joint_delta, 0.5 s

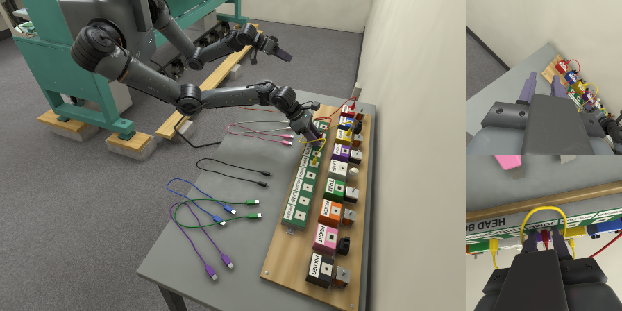R joints 45 -14 -2 55 39 -49 161, 783 -181 56, 69 -18 -70, 25 97 0, 33. L joints 24 18 -18 112 -5 -69 59, 659 201 200, 89 0 -45, 21 -88 43, 33. Torso joints 388. Base. Camera 568 -1006 734, -9 71 -69, 99 13 0

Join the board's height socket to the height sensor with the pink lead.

R449511414643615410433500 L501504498500494500509500 B500500500
